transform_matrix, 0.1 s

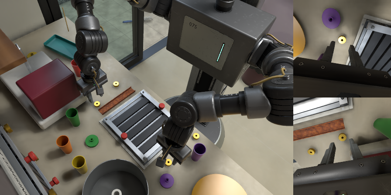R 531 -234 66, 1 0 -100, 99 -12 1, 38. L 539 157 66, 0 0 -100, -12 -99 0, 38. Base. Camera 855 281 886, -46 -35 -82, -64 77 3
right matrix: 0.119 0.993 0.006 0.531 0.993 -0.119 0.000 -0.234 0.001 0.006 -1.000 0.066; gripper: 0.038
left matrix: 0.993 -0.117 0.003 0.539 -0.117 -0.993 -0.003 0.157 0.003 0.003 -1.000 0.066; gripper: 0.038
base: 0.000 0.000 0.000

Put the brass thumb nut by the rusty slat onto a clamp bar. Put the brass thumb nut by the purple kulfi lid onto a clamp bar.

right matrix: 0.119 0.993 -0.002 0.532 0.993 -0.119 0.002 -0.234 0.002 -0.003 -1.000 0.036
left matrix: 0.993 -0.117 0.002 0.539 -0.117 -0.993 -0.003 0.157 0.002 0.003 -1.000 0.036
